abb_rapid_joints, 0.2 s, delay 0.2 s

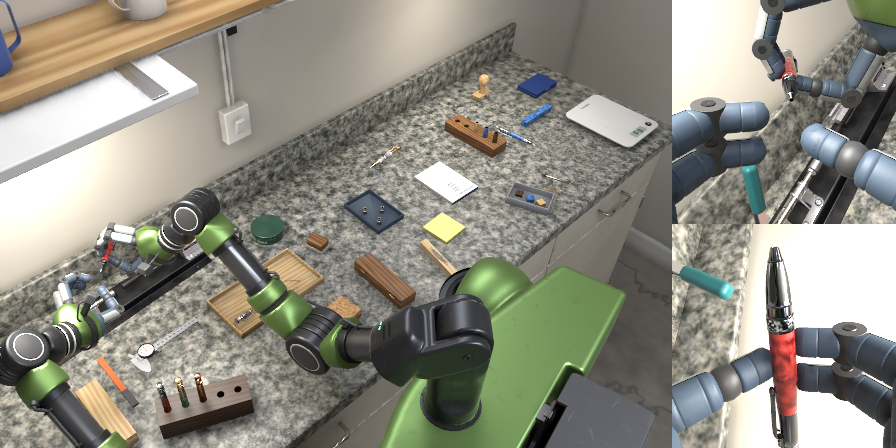R joints -1 49 82 24 -98 -23, 837 -81 206, 79 59 -18, 18 6 98, 7, tips 0 -12 129, 12 12 130, -12 11 129. L joints -3 49 75 64 -101 9, 784 -20 212, 61 -78 -13, -69 -45 -57, 18, tips 0 18 130, 12 -17 131, -12 -17 131. Torso joints 508. Base. Camera -104 412 1206, 42 -58 -70, -81 -58 -1
T_ROB_R: MoveAbsJ [-1.3,48.8,82.5,23.7,-97.6,-23.1], vmax, fine, tool0;
T_ROB_R: g_MoveTo 6.7;
T_ROB_R: Set_thumb [0.0,-12.4,128.5];
T_ROB_R: Set_index [11.5,11.5,129.5];
T_ROB_R: Set_middle [-11.5,11.4,129.4];
T_ROB_L: MoveAbsJ [-3.2,49.0,74.9,64.3,-101.3,8.6], vmax, fine, tool0;
T_ROB_L: g_MoveTo 17.9;
T_ROB_L: Set_thumb [0.0,18.3,129.6];
T_ROB_L: Set_index [11.5,-16.6,130.7];
T_ROB_L: Set_middle [-11.5,-17.0,130.7];
Set_torso [508.5];
Set_base [0.0,0.0,0.0];

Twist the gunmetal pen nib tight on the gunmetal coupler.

T_ROB_R: MoveAbsJ [-1.3,48.8,82.5,23.7,-97.5,-23.2], vmax, fine, tool0;
T_ROB_R: g_MoveTo 0.0;
T_ROB_R: Set_thumb [0.0,-6.1,125.3];
T_ROB_R: Set_index [11.5,5.7,126.8];
T_ROB_R: Set_middle [-11.5,5.1,126.1];
T_ROB_L: MoveAbsJ [-3.1,47.7,75.3,70.4,-98.6,12.8], vmax, fine, tool0;
T_ROB_L: g_MoveTo 18.1;
T_ROB_L: Set_thumb [0.0,18.1,129.9];
T_ROB_L: Set_index [11.5,-16.8,130.9];
T_ROB_L: Set_middle [-11.5,-16.8,131.0];
